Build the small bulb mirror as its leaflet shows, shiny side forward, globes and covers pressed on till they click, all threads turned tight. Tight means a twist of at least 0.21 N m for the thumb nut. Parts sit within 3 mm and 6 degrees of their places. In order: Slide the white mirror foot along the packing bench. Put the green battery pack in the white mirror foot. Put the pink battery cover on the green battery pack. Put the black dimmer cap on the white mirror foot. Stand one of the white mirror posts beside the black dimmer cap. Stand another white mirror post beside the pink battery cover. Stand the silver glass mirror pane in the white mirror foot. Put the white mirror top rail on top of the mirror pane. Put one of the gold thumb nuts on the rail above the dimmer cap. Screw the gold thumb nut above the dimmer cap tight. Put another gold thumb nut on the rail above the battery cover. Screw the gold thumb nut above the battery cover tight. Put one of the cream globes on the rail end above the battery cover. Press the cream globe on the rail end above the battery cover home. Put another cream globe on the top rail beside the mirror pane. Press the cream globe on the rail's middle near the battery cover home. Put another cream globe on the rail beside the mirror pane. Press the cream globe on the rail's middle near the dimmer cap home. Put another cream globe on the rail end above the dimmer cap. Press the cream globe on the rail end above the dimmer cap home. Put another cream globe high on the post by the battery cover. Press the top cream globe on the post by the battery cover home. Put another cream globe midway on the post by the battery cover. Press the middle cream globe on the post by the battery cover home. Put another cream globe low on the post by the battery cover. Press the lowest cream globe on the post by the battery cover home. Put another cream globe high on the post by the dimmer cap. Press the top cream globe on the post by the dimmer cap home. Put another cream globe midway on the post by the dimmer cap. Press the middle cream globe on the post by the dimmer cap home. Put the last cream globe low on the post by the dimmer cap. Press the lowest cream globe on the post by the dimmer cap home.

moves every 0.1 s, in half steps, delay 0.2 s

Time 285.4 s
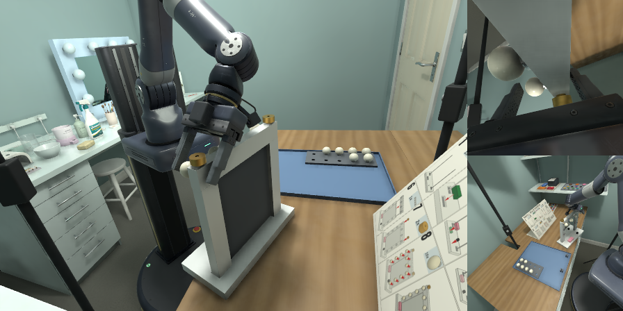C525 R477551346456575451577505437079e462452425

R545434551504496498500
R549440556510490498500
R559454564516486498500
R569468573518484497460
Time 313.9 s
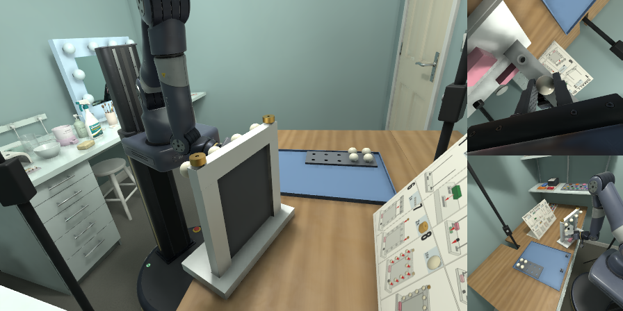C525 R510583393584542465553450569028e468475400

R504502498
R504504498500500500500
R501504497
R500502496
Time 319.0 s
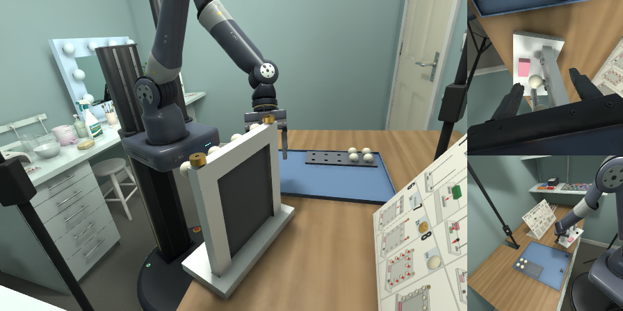C525 R517575399491587452598499481079e477452445

R507496495480528510500
R506498493480526510500
R503500492480526510500
R501502493480528508500
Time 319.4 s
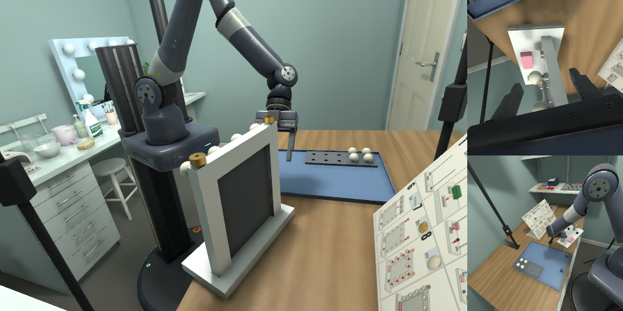C525 R519574398472578444591503459079e487458446

R496502491478528509500
R489508485481522508500
R480518478489514505500
R478520479493508503500
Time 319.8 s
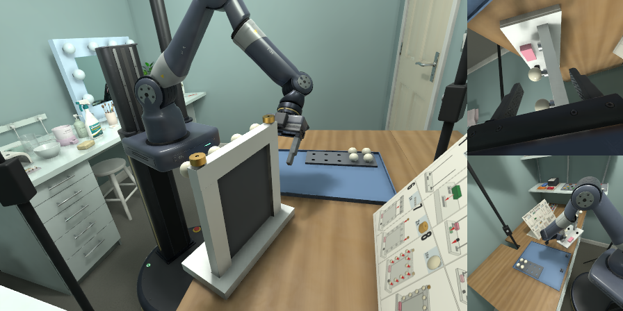C525 R519575397455566440581501441079e496466445

R486512486
hold
R497498499500500500500
hold
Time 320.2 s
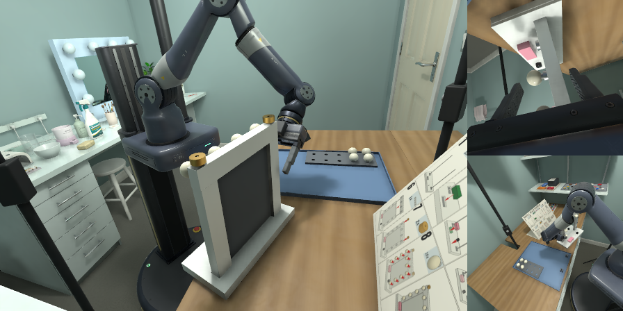C525 R516578393451563440577500437079e499471443

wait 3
R496500500
hold
hold
R497498499
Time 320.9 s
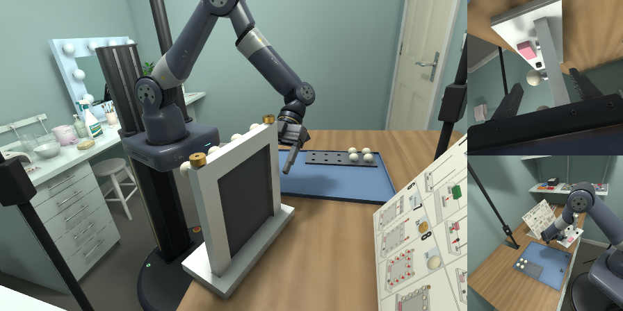C525 R516578393450563440577500437079e499471442

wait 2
R490508491
R480518482
R476524478
R479522481
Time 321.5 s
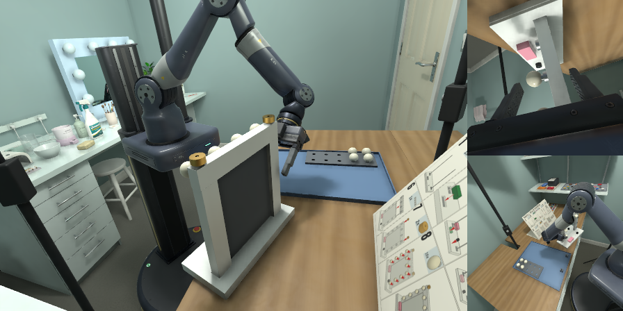C525 R515580392450562440577500437079e499471442

R487512488
R494502496499498498472
hold
R498498501500500500500
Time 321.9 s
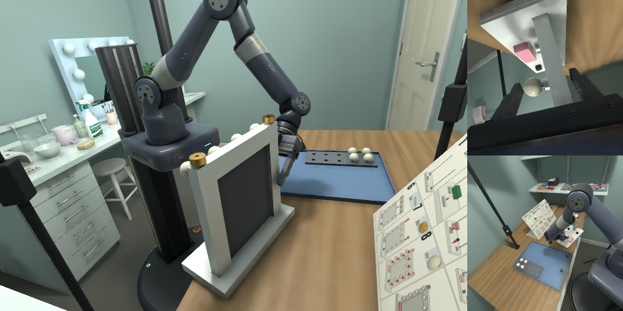C525 R511583388451563440577500437079e500473438

hold
hold
R498498501500500500500
R496498502500500500500
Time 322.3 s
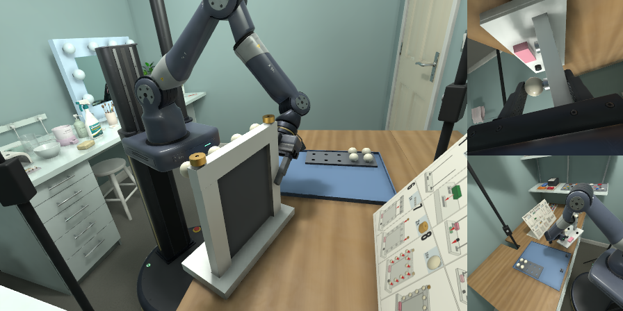C525 R512583388451563439578500437063e500473438

R496498502503500501500
R496498502503500503500
R496498502503500503500
R496498502504500505500
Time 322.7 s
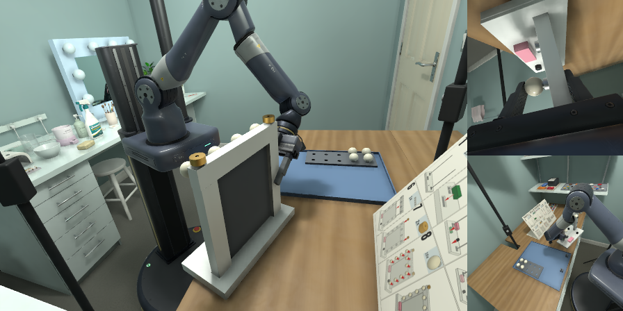C525 R512583388450563440578502437062e500473438

hold
R496498502503500501517
hold
R498498501500500500500
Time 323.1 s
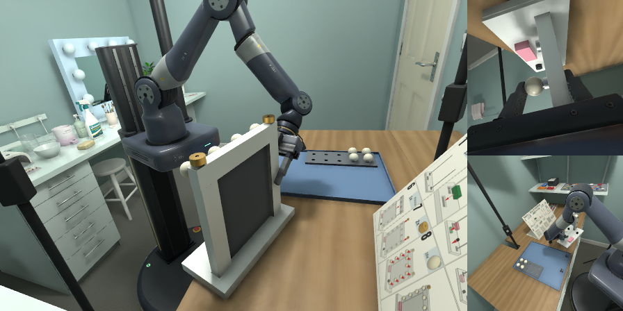C525 R511583388449563441578504437063e500473438

hold
hold
hold
R517476521
R537452543
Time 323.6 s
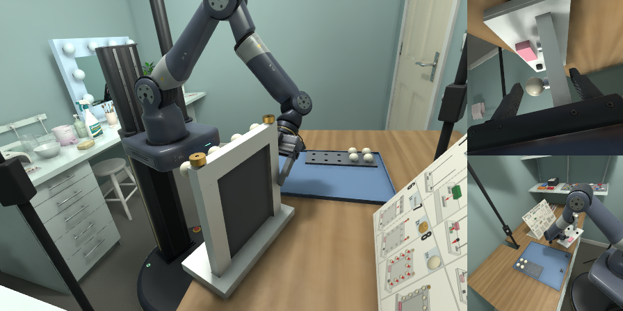C525 R511583388449563441578505437079e500473438

R546448555505504491500
R547460552511506485500
R553476550517508478500
R559490549520510475500
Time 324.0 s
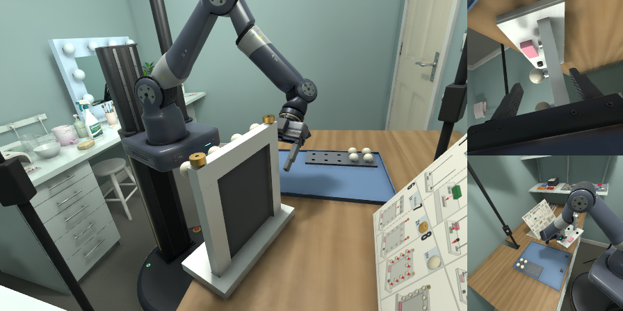C525 R518575396450565443577504437079e498469444

R565500549520510470500
R567508546520510470460
R567512546523510471460
R568514545523510471460
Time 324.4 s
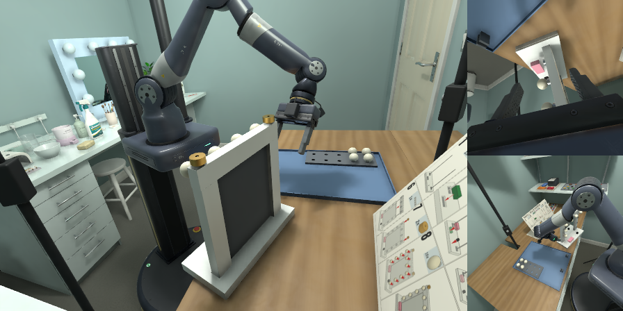C525 R532573407460580456573499432079e496466448

R568516544522510469500
R568520544522510469500
R569522543522510469500
R568522539520510470500
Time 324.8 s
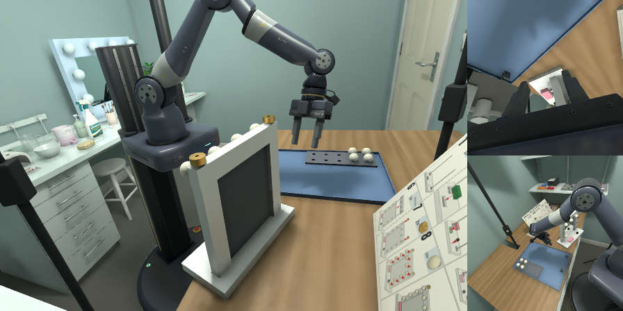C525 R547576417476593472567495426051e497467448

R569524541522510469500
R569526541522510469500
R565526538520510470500
R565528536520510470500
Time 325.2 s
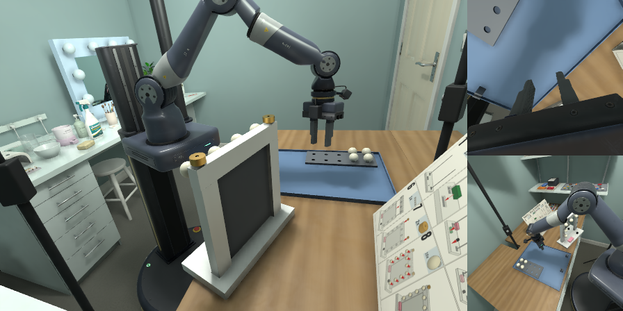C525 R563581427496599489559494420038e500470448

R567530537522510469500
R565534536522510469500
R562536535522510469500
R559538532523510471500
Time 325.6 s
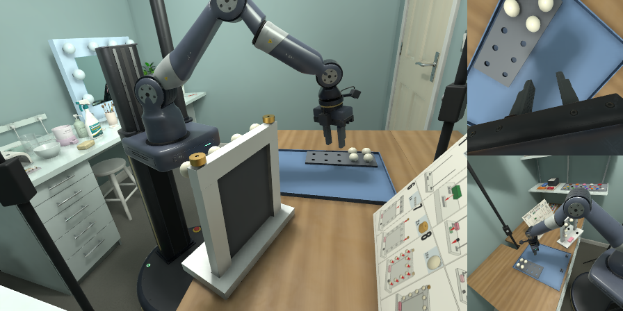C525 R578587436517598505552495415038e504475447

R552540526519508473500
R543538519516508476500
R522524511511506485500
R506510504
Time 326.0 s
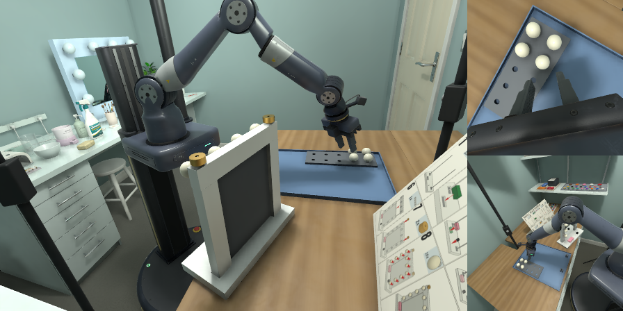C525 R592596444538591518545499411038e509483446

R498502501501500497500
hold
hold
R497498499
